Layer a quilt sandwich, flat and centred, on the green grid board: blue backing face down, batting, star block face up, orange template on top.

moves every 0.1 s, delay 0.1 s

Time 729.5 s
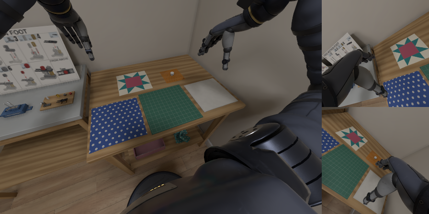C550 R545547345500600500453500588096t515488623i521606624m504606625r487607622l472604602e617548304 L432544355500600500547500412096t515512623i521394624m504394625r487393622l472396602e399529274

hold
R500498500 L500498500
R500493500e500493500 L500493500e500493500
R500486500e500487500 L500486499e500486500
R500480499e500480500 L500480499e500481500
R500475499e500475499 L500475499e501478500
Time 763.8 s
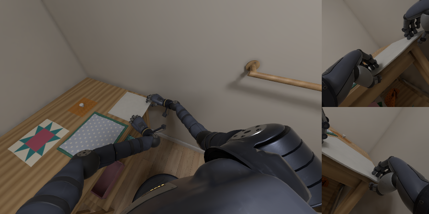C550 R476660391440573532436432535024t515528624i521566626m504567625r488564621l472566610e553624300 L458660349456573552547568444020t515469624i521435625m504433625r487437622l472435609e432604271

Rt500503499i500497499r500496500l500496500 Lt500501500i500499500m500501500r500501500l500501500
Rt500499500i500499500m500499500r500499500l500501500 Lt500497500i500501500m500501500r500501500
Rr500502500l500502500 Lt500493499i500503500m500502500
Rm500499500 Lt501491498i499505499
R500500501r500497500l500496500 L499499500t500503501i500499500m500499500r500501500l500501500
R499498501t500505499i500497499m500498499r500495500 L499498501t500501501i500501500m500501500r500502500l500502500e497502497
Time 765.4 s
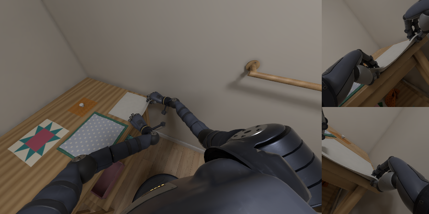C550 R474654392444577530432436536002t515536625i521553626m504553626r487547621l472550609e558621305 L456654350459577549551564443003t516458622i521441625m504440625r487443622l472440609e426608266

R483474506495499488500i500496499m500498499 L483474507497494485500t500496499
R482472507495499487500t500510497i499495498m501496498 L481471508498494483500
R481471508495499486500t501515495i498492497m501495497 L479471508498494482500m500501500
R480469508495499486500t501517494i499491496m501494497 L478470509499495482500t501495499i500504499r500501500l500501500
R477467507495501487500i499491497 L474468509500497484500e476488497
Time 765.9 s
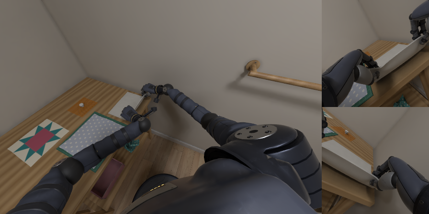C550 R466640396464591522418458539000t515537625i521552626m504552626r487547621l472549609e556608321 L447640354480589541573542446002t515459622i520442625m504441625r487444622l472442609e415604265

R473464506496504488500 L468465509500500486500m500501500e470485495
R471463504497506491500 L462464510501503489500t501494498i500505498m500502499r500501500l500501500e466483492
R470464502498508494500 L458466509501505492500e466482489
R471466500499510497500 L457466509501507495500i500505499e467481487
R471467500499510498500 L458466510502508496500m500501500e469480487
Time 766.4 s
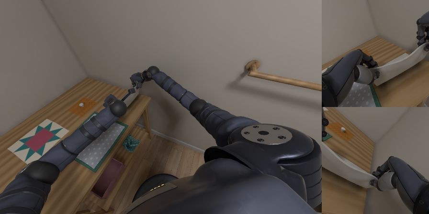C550 R452621398482597518417475550000t515536625i521551626m504552626r487547621l472549609e540598330 L429622360501591542578525443001t515458623i521442625m504442624r487445622l472443609e398595260

R471467500499510498500 L458467509502507496500e472480488
R471467500500510498500 L457467509501507496500r500501500l500501500e474479488
R472468499500509498500 L458469509501508496500t501493498i500505498m500501500e478479490
R474470500499509498500 L461470509501507496500e482480491
R478474500499508498500 L467474507501506497500e486483494
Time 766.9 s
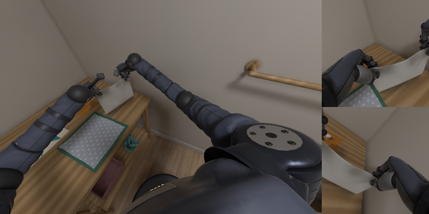C550 R437604399489597520427478565000t515536625i521551626m504552626r487547621l472549609e522587333 L407604365514589543571521433001t515458623i521442625m504443624r487446622l472444609e385584255

R483480500500506499500 L474480506501505498500e490487496
R489487500500504499500 L483487504501503498500e494491498
R495493500 L492493502i499506498
hold
hold
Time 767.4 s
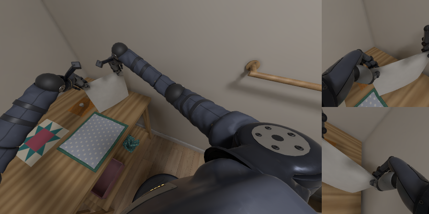C550 R430596399492598520432481571000t515536625i521551626m504552626r487547621l472549609e515581333 L397596367519588543568519429001t515458623i521442625m504443625r487446622l472444609e382580254

hold
hold
hold
L501501500
hold
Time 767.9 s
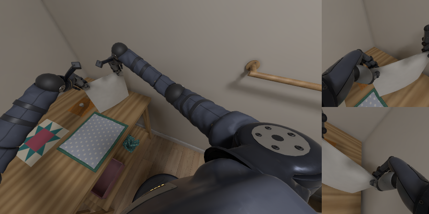C550 R430596399492598520432480571000t515536625i521551626m504552626r487547621l472549609e515581333 L397596367519588543568520429001t515458623i521442625m504443625r487446622l472444609e382580254

hold
hold
hold
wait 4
B500500501
B500500509
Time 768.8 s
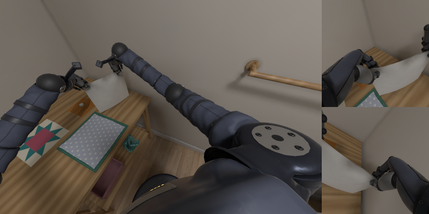C550 R430596399492598520432480571000t515536625i521551626m504552626r487547621l472549609e515581333 L397596367519588543568520429001t515458623i521442625m504443625r487446622l472444609e382580254

B500500524
L498500498 B500500541
R497500498 B500500555
R496500498 L497500498 B500500564
B500500568
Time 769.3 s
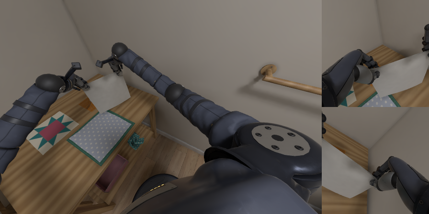C550 R430597399492598520432480571000t515536625i521551626m504552626r487547621l472549609e512581333 L397597367519588543568520429001t515458623i521442625m504443625r487446622l472444609e381580250

L500499499 B500500567
B500500562
B500500553
R501499500 B500500540
L502500501 B500500524
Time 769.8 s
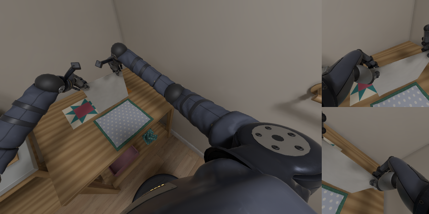C550 R430596399493598520432480571000t515536625i521551626m504552626r487547621l472549609e514581333 L397596367519588543568520429001t514458623i521442625m504442625r487446622l472444609e382580252

R503500501
R504500502 L503500502
hold
hold
hold
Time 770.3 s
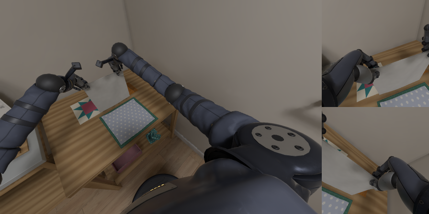C550 R430596399492598520432480571000t515536625i521551626m504552626r487547621l472549609e515581333 L397596367519588543568520429001t514457623i521442625m504442625r487446622l472444609e382580253

hold
hold
hold
hold
hold
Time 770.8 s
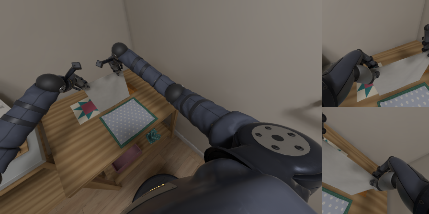C550 R430596399492598520432480571000t515536625i521551626m504552626r487547621l472549609e515581333 L397596367519588543568520429001t514457623i521442625m504442625r487446622l472444609e382580253

hold
hold
hold
hold
hold
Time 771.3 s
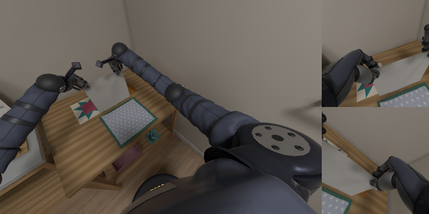C550 R430596399492598520432480571000t515536625i521551626m504552626r487547621l472549609e515581333 L397596367519588543568520429001t514457623i521442625m504442625r487446622l472444609e382580253

hold
hold
R507507493 L507507493
R513515485 L513515485
R517521481 L517519481
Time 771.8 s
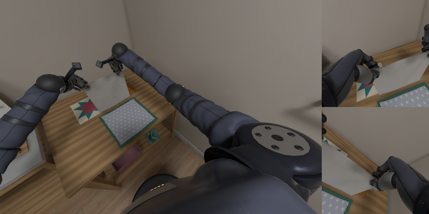C550 R432598397492598520432480571000t515536625i521551626m504552626r487547621l472549609e519585332 L399599365519588543568520429001t514457623i521442625m504442625r487446622l472444609e382583251

R518521480 L518520480
R519523479501500501500 L519523479501500501500
R520524478502500502500 L520525478502500502500
R522527477503500503500 L522527476503500503500e501518481
R524529476503500504500 L524529475504500504500e503519481
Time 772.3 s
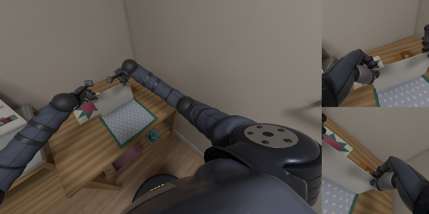C550 R442611385490597523433477570000t515536625i521551626m504552626r487547621l472549609e534601327 L409611354517588545568523430000t514457623i521441625m504442625r487446622l472444609e382592242

R525531474504500504500 L525530474504500504500
R525531474504500504500 L525531474504500504500
R525531474504500504500 L525530474504500504500
R525531475504500504500 L525531475504500504500
R524531476504500504500 L525531476504500504500m500502499e511520482
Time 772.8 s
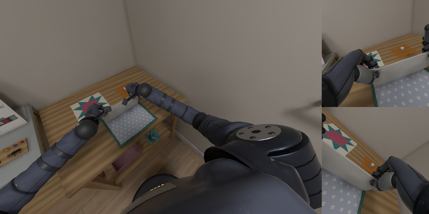C550 R455627372482594530435466568000t515536625i521551626m504552626r487547621l472549609e554615313 L422627340510585552565534432000t514457623i521441625m504442625r487446622l472444609e387605231

R523532477504500504500 L523532477504500504500e512518483
R520532480504500504500 L520531479504500504500e513517483
R517531482504500504500 L518531482504500504500e514517484
R515529484504500504500 L515529484504500504500e513515486
R514527486503500503500 L513527486504500503500
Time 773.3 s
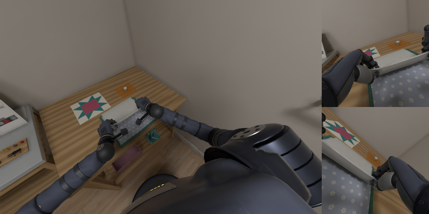C550 R466644361475589537438456565000t515536625i521551626m504552626r487547621l472549609e568623297 L433644329504581558563544435000t514457623i521441625m504443624r487446622l472444609e394614223

R512521488502500502500 L512520488503500502500
R511514489502500501500 L511514489
R510509490 L510510489500500501500
R510506490 L510507490
R506503494 L507503494
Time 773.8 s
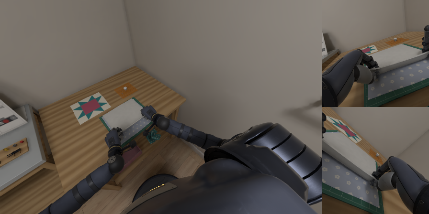C550 R472652354473587540439452563000t515536625i521551626m504552626r487547621l472549609e574625287 L439652323501579561561548437000t514457623i521441625m504443624r487446622l472444609e399618218

L502501498
R500500500
hold
R500500500
hold
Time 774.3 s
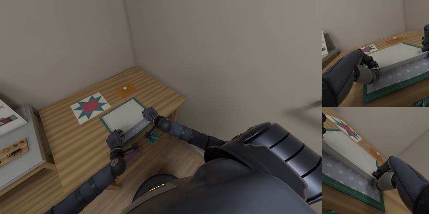C550 R473653353473587540439452563000t515536625i521551626m504552626r487547621l472549609e575625286 L440653322501579561561548437000t514457623i521441625m504443624r487446622l472444609e399619218

L500499500
L499498500
hold
hold
hold
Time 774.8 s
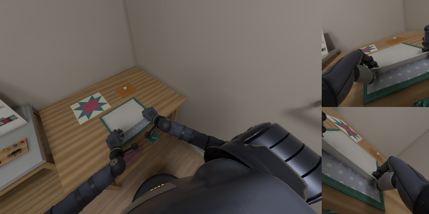C550 R473653353473587540439452563000t515536625i521551626m504552626r487547621l472549609e575625286 L440653322501579561561548437000t514457623i521441625m504443624r487446622l472444609e399618218

R502500498 L503500497
R504500496t501516495 L506500494m500501500
R504499496t500509497i500499499m500501499r499506501l498506501 L506500494t501501500i500501499m500497500r500495500l500495501
Rt500494499i500513501m499513500r500514501l498516501 L503499497t501514502i500492500m500489501r500487500l499487501e498499501
R502498499t500484499i500520500m500521500r499523501l499523501 L501497499t501522502i500486500m500485501r500485500l500483500
R503496497t500481499i500520499m500517499r500517500l502521499 L502496498t500520501i500486500m500487500l500489500
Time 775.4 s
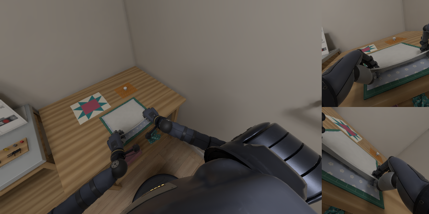C550 R474653352473587540439452563009t515535624i521558626m504560626r487557622l470560610e576624285 L442652320501579561561548437014t515465624i521437625m504435625r487437622l471435610e399619218

R506494493t500488500m500510499r501510499e509496500 L506495493i500492500m500493500r500490500l501491499
R510493489r501507499 L511493489r500494500
R514491486i500501500 L514490486
R515487485r500503500 L515486485
R511478489497500498500 L511478489498502498500
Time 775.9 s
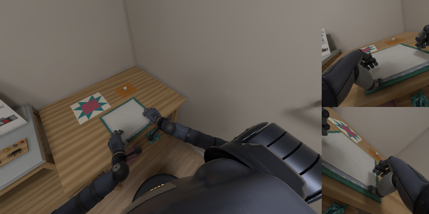C550 R479649347473587540439452563040t515519624i521574625m504574625r488575621l473577609e583622283 L447648315501579561561548437040t515480624i521426625m504426625r487425622l472423609e401620215

R504470497495501496500 L504471497494503497500e491493508
R498471510492501494500 L496471514490506498500e484486523
R495477521490501492500 L491476530488510499500e482481533
R493486530490502493500 L488486542487512500500e482477538
R493495535491502494500 L486494547486513502500
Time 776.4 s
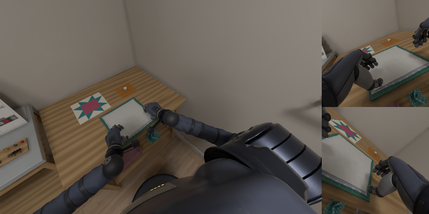C550 R480636350482594529437466570040t515519624i521574625m504574625r487575621l473577609e579617300 L447635320510587548554535424040t515481624i521426625m504425625r487425622l472423609e394612228

R492498537491502494500 L484498550486513503500
R491499538491502494500 L484498551487513503500
R491499538491502495500 L484499552487512504500e498470546
R491499538491502495500 L483500553486512505500
R491499539491502495500 L484500553486512505500
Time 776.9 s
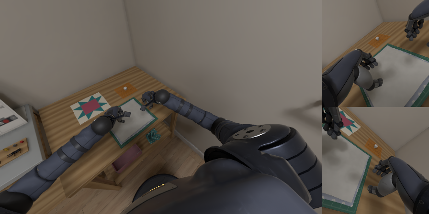C550 R476635370494599513437486576040t515519624i521574625m504574625r487575621l473577609e565611316 L439635347512597521532516407040t515481624i521426625m504425625r487425622l472423609e392597252

R492499539491502494500 L485499552487511506500
R492499536492502495500 L485499549488510506500
R493499532493502496500 L486500545489509506500
R494500525494501497500 L489501536492507505500
R496499518496501497500 L493501525495504504500
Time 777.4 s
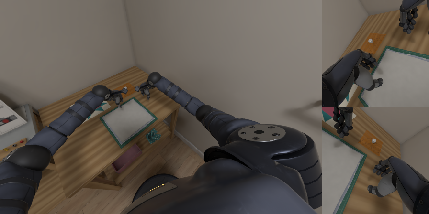C550 R473635389503600496439505579040t515519624i521574625m504574625r487575621l473577609e549603327 L431634372504600496512495401040t515481624i521426625m504425625r487425622l472423609e407582275

R498499509 L496501512498502503500
L498501503
hold
hold
hold
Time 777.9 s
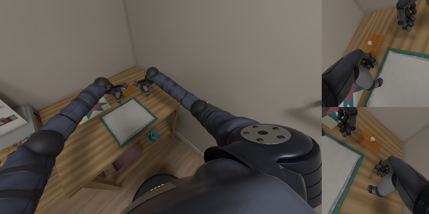C550 R472635392505600494440508579040t515519624i521574625m504574625r487575621l473577609e546601328 L429635377501600492510492401040t515481624i521426625m504425625r487425622l472423609e411580279

hold
hold
R500500500 L499500500
hold
L500500500
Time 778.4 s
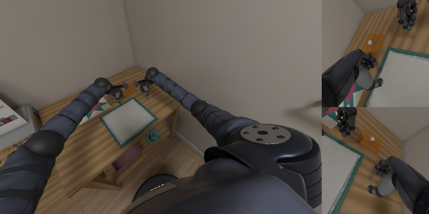C550 R472635392505600494440508579040t515519624i521574625m504574625r487575621l473577609e546601328 L429635377501600493510493401040t515481624i521426625m504425625r487425622l472423609e411580278

hold
hold
B501500504
B505500516
B510500532
R497501500 L497501500 B514501547
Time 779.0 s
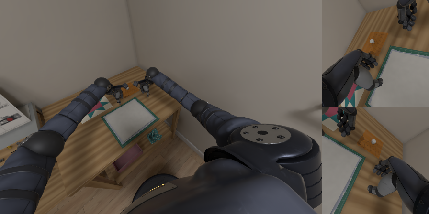C550 R471635392504600494440507579040t515519624i521574625m504574625r487575621l473577609e545601328 L429635377500600493510493401040t515481624i521426625m504425625r487425622l472423609e410580279

R496501500 B518501559
L497501499 B520501566
R499499500 B521501568
B520501567
B519501561
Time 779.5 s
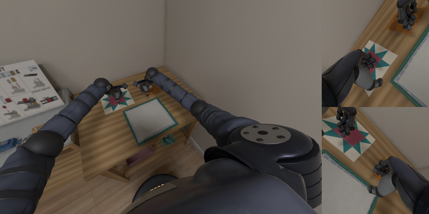C550 R471635392505600494440508579040t515519624i521574625m504574625r487575621l473577609e546601328 L429635376501600492510492401040t515481624i521426625m504425625r487425622l472423609e410581278

B516501551
B512501538
L502499500 B506500521
R503499499 L503498500
R504499500 L504498500
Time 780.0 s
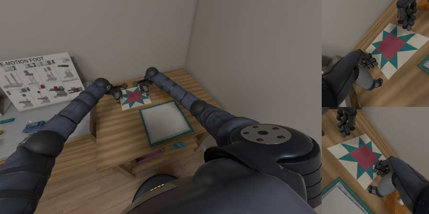C550 R472635392505600494440508579040t515519624i521574625m504574625r487575621l473577609e547601328 L429635377501600493510492401040t515481624i521426625m504425625r487425622l472423609e411580278

R503499500
hold
hold
hold
hold
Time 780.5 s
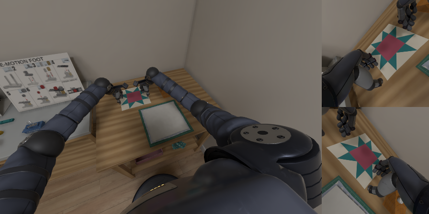C550 R472635392505600494440508579040t515519624i521574625m504574625r487575621l473577609e547601328 L429635377501600493510492401040t515481624i521426625m504425625r487425622l472423609e411580278

hold
hold
hold
R501512500 L501512500
R502525501 L502525501
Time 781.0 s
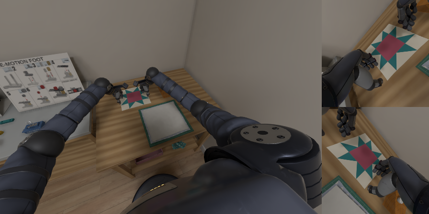C550 R472637392505600494440508579040t515519624i521574625m504574625r487575621l473577609e546602328 L429637377501600493510493401040t515481624i521426625m504425625r487425622l472423609e412581279

R502535501 L503534501
R502536501 L503536501500501500500
R501532499500501500500 L501532500e513506504
R500526499 L501526500500500500500e511501504
R500518500500500500500 L500518500e509500504
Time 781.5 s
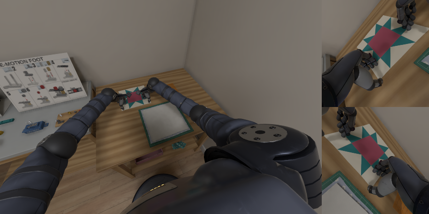C550 R473654393505600494440508580040t515519624i521574625m504574625r487575621l473577609e545606324 L430654377501600492509492401040t515481624i521426625m504425625r487425622l472423609e419585280

R501513500 L500513499e507501502
R500507500 L500506500e504501501
R500503499 L500504499
R500503499
hold
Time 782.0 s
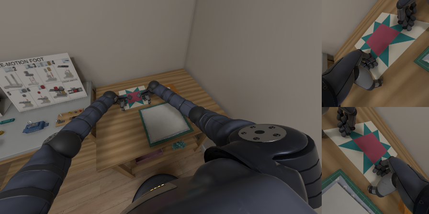C550 R473657393505600494440508580040t515519624i521574625m504574625r487575621l473577609e545607324 L430657378501600493509493401039t515481624i521427625m504426625r487425622l472423609e421586281

R498503499 L498504498
R488503495 L489503494i500498501
R477503490i500501500 L477503489e478500491
R468503486 L466504486499499500500e472500487
R464503485 L462504484
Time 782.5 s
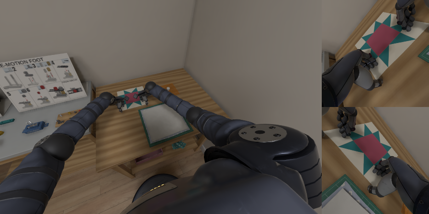C550 R464657390505600494440507580039t515519624i521573625m504574625r487575621l473577609e539607323 L422657374501600493509493401040t515481624i521425626m504426625r487425622l472423609e412586277

R463503485i500503501 L462504483
R464503484499499500500m501501501 L462504482
R465503481i501503501 L464504479498499500500
R468503477 L467504475
R476503469500499499500 L475504468
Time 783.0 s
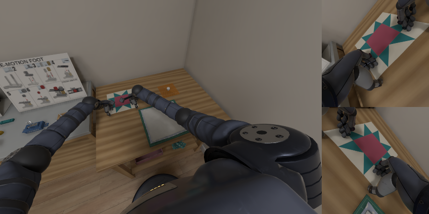C550 R446657380504600494439507579040t515519624i521574626m505574625r487575621l473577609e526607320 L404656365501600493510493401040t515481624i521425626m504425625r487425622l472423609e398587267

R486503461m500501500 L484504461e466501464
R499504456m499501500 L497504455i500501500e468501461
R509504454 L508504453e473503461
R516504454i500499500 L514504452e478504462
R518504455i500498500m500499500 L516504453i500502499e482503464
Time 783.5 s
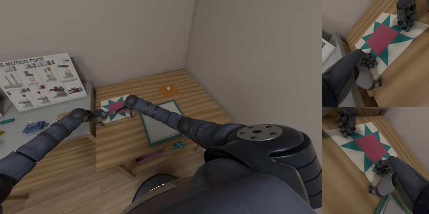C550 R445657358504600495439506579042t515519624i521577626m504575625r487575621l473577609e533616312 L403656343501600494511494401041t515481624i521424626m504425625r487425622l472423609e382588247

R518504455e525514485 L517504453e485503466
R518504454i500497500 L517504453i500502500e487502467
R518503454 L517504453
R519503454i500497499 L517503453
R518504454 L518504453
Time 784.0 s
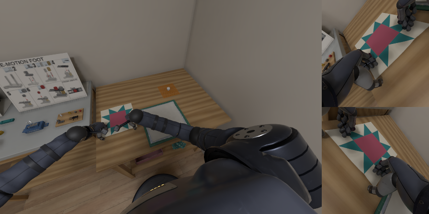C550 R454657334504600495439506579040t515519624i521574626m504574625r487575621l473577609e545624302 L412657318501600493511493401040t515481624i521425625m504425625r487425622l472423609e375589229

R518503454 L517504454i500502500
R518503454 L517504453
R518503455 L517504453e496498471
R517503457 L516504455e496496474
R517503459 L516504457
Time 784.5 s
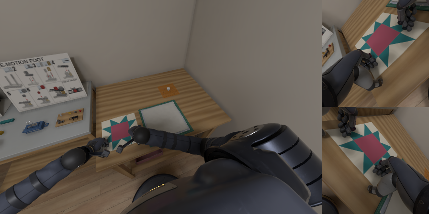C550 R463657311504600495439506579040t515519624i521573625m504574625r487575621l473577609e555628290 L421657295501600494511494401040t515481624i521426625m504425625r487425622l472423609e373589213

R516503459i500500501m500501501e514505482 L515503458m501501500
R516503461499500500500 L514504459500499500500i501501500
R514505468504500503500 L511506466506499501500
R512507475510500507500m501501500 L509507473512500501500
R509508480513500510500 L506508479516500502500
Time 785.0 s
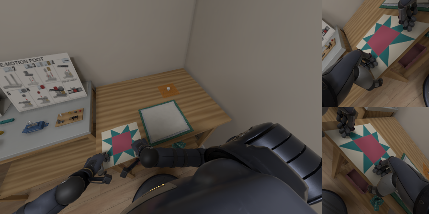C550 R470657293498600503439496579041t515519624i521575626m504575625r487575621l473577609e565630280 L428657277500600504511504401040t515481624i522425625m505426625r487425622l472423609e373588197

R507508484513500511500i500498500r500497500l500497500 L505508483517500502500i500501500m499500500r500503500l500503500
R505508489514500511500t500505499i500496499m500498500r500493500l500494500 L504508487517500502500t500495500i499503500m499501500r500506500l500506500
R504508493514500511500t500504500i500495499m499496500r500497500l500497500e519494492 L502508492517500502500t500497500m500503500r500503500l500503500
R502506496514500511500m499495500r500499500l500499500 L501507495517500502500t500497500i500505500m500505500r500501500l500502500
R501505498513500511500t500503500i500495500m500495500r500498500l500498500 L500506497517500502500i500502500m500501500r500501500l500502500e508507490
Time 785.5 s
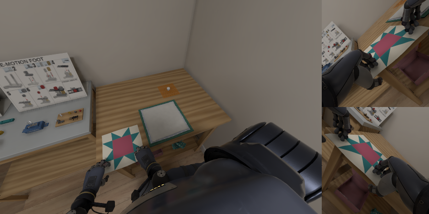C550 R471660289477593530443462573035t515523624i521571625m504574625r487571621l472572609e576627273 L429660273495593537510537408036t515478624i521427626m504425625r487429622l472427609e378591184

R501505499514500511500t500503500i500496500m500495500 L500505499518500502500t500494499i500504499m500502500r500502500
R500504500514500511500t500504500i500496500m500495500r500495500l500495500 L500504500518500502500t500496500i500506500m500505500r500505500l500505500
R499503501514500511500t499504500i500495500m500494500 L500503501518500502500t500497500i500505500
R499503501513500511500t499500500i500499500m500497500r500497500l500497500 L500502501517500501500t500498501i500505500m500505500
R500502500508500507500t500504499i500498499m500498499r500496500l500496500 L500501501511500501500i500504500m500505500
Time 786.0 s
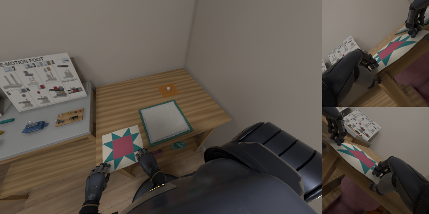C550 R471661290460576552454435560024t515528624i521566625m504567626r488565621l472567609e579626271 L429661274493576565508565425026t515473624i521432626m504431625r487434622l472433609e383596182

Rt500501500i500499500m500498500r500501500l501500500 Lt500499500m500501500r500503500l500503500
Rt500503500i500498500m500498500r500497500l500497500 L500499501501500500500t500493498i500506499m500502499r500505500l500504500
R500500501500500500500t500506499i500497500m500498500 Lt500499500i500502500m500502500r500499500l500499500
Rt501510498i500494499m500496499r500496500l500496500 L500500500
Rr500497500 Lt500503501i500501500
